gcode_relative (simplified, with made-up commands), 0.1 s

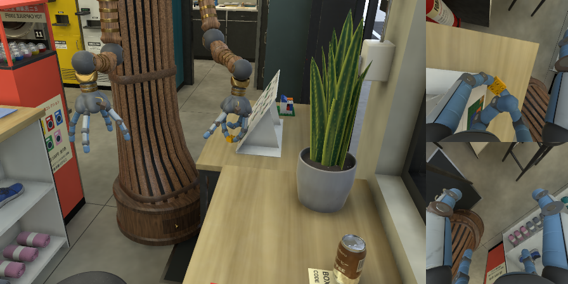R 443 -501 898, 12 0 -99, -70 -71 -8, 195, tips 0 -110 179, 109 0 179, 0 109 179, -109 0 179. L 654 -13 836, 2 -18 -98, 7 -98 18, 106, tips 0 151 152, 24 1 179, 0 26 114, -23 0 179. Base. Camera 1656 -921 1487, -70 56 -45, 63 78 0

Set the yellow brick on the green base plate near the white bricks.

T2 G91 G1 X-13.8 Y15.6 Z11.3 A0.0 B0.0 C1.0 S105.6
